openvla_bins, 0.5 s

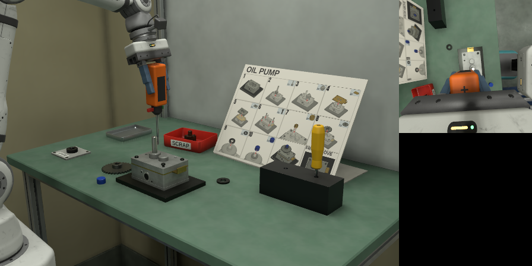R -108 -118 1231, 27 96 3, -70 22 -68, 42. Camera 491, -2 -96 -29

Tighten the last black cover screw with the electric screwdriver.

140 148 59 128 128 128 74
